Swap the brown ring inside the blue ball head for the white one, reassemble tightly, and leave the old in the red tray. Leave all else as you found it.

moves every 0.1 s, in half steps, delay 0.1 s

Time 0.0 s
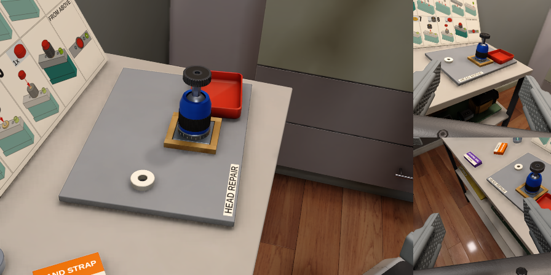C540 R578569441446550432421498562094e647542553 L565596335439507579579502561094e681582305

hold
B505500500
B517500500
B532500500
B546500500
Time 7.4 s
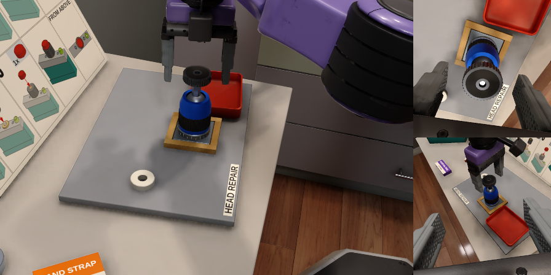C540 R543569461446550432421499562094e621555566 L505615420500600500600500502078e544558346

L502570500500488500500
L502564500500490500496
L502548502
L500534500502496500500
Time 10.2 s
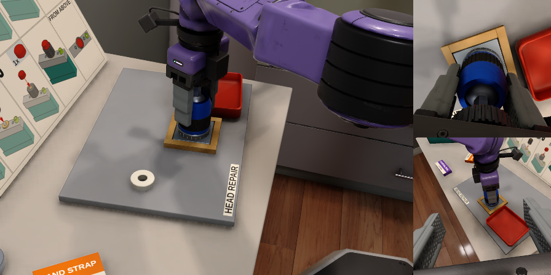C540 R543569461446550432421498562094e621555566 L505631420500600500553500585052e543561347

L500502500502366500500e505464510
L500500500502366500500
L500500500502366500500e507466510
L500500500502366500500
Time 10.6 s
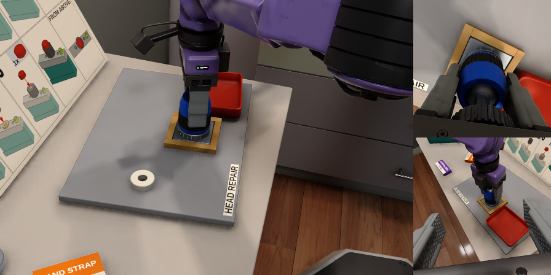C540 R543569461446550432421499562094e621555566 L505631420500600500477500597052e544554349

L500500500502366500500e507466514
L500500500502368500500
L500500500500368500500
L500500500500368500500e511460523
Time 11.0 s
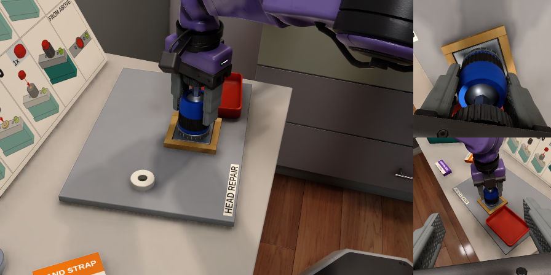C540 R543569461446550432421498562094e621555566 L505631420500600500415500553052e545547352

L500500500500368502500
L500500500500368502500
L500500500500368502500e514458531
L500500500500368500500
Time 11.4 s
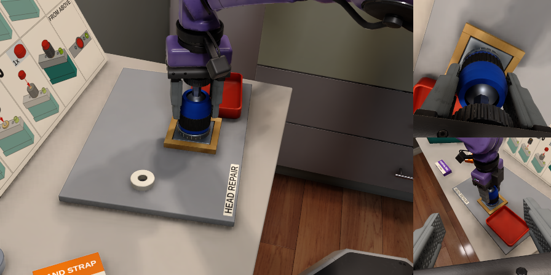C540 R543569461446550432421498562094e621555566 L505630420500600500403500477052e547540356

L500500500500368500500
L500500500500368502500e519460543
L500500500498366502500
L500500500498366500500
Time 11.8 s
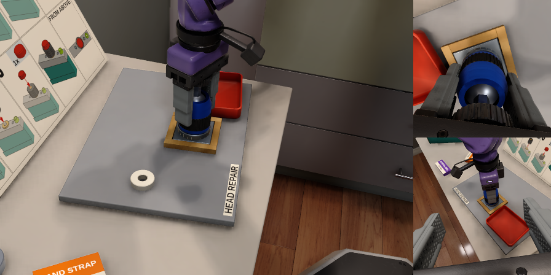C540 R543569461446550432421499562094e621555566 L505630420500600501447501415052e550533363

L500500500498368500500e521464553
L500500500498368500500
L500500500498368500500
L500500500498368500500e524474558
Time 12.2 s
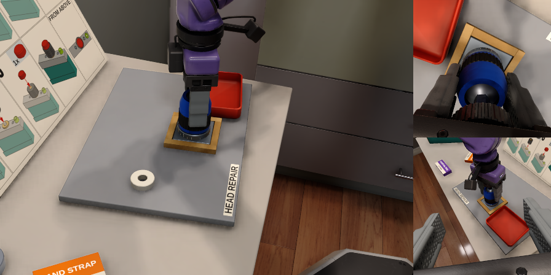C540 R543569461446550432421498562094e621555566 L505630420500600501523501403052e554527371

L500500500498368500500
L500500500498368500500
L500500500498368500500
L500500500498372500500
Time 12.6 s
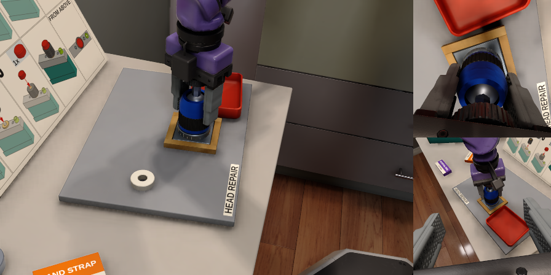C540 R543569461446550432421499562094e621555566 L505630420500600501585501448052e558522381

L500500498500390500500e519494547
L500500498500414498500
L500500498500448498500
hold
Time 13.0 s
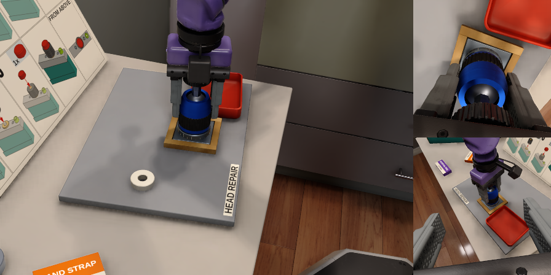C540 R543569461446550432421499562094e621555566 L505630420500600500600500508052e562521390

L500500500
hold
hold
L500500500500500500512
hold
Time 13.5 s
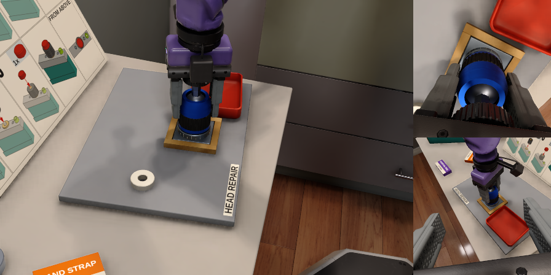C540 R543569461446550432421499562094e621555566 L505630420500600500599500514052e563521391

hold
hold
L500500500500504500500
L500500500500522500500
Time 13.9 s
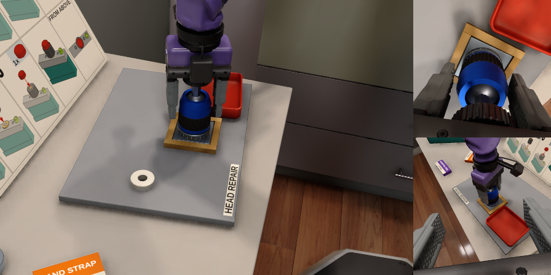C540 R543569461446550432421499562094e621555566 L505630420500600500599500514064e563521392

L500500500500546500500
L500500500500580500500
L500500498500608500500e477508448
L500500498500624500500
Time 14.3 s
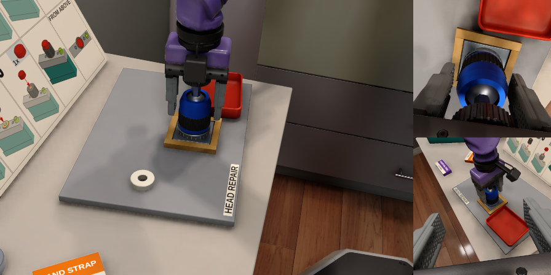C540 R543569461446550432421499562094e621555566 L505630420500600500598500483064e562521389

L500500498500630500500
L500500500500632500500e474520440
L500500500500632500500
L500498500500632500500
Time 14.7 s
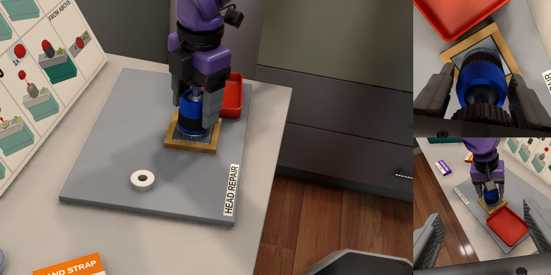C540 R543569461446550432421499562094e621555566 L505630420500600500558500419064e557523379

L500500500500632500500e476532442
L500500500500632500500
L500500500500632500500
L500500500500632500500e477540448
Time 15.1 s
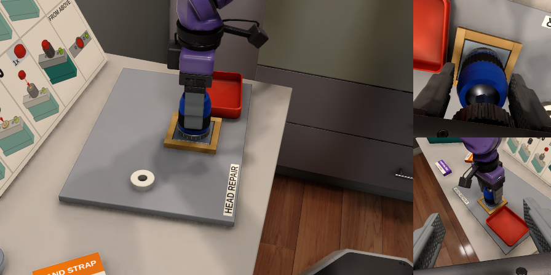C540 R543569461446550432421499562094e621555566 L505630420500600500484500401064e553528369

L500500500500632500500
L500500498500632500500
L498500498500632500500e483542459
L500500500500632500500
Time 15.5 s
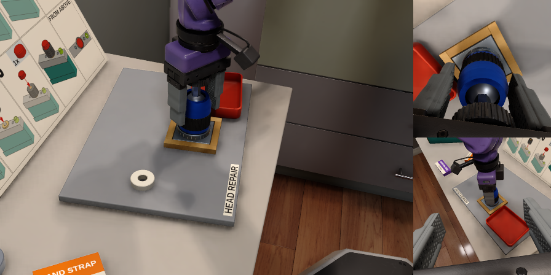C540 R543569461446550432421499562094e621555566 L505630420500600500418500442064e550535361

L500500500500632500500e484546465
L500500500500632500500
L500500500500632500500
L500500500500632500500e490542473
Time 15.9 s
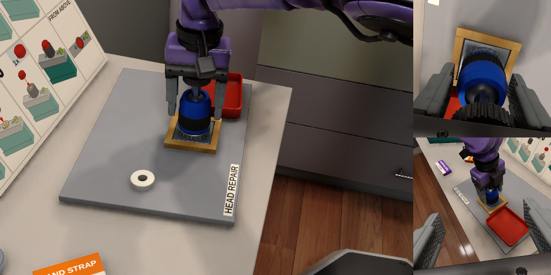C540 R543569461446550432421499562094e621555566 L505630420500600500401500517064e547542355

L500500500500632500500
L500500500500632500500
L500500500502632500500e493540478
L500500500502632500500
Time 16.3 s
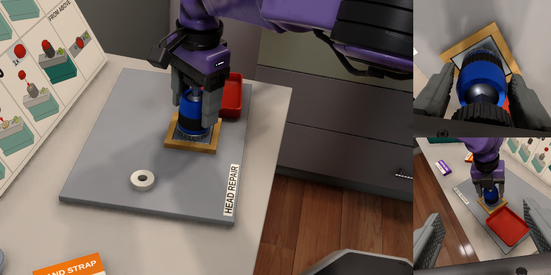C540 R543569461446550432421499562094e621555566 L505630420500600500442500582064e545549351

L500500500500632500500
L500500500500632502500e495538486
L500500500500632500500
L500500500500632500500
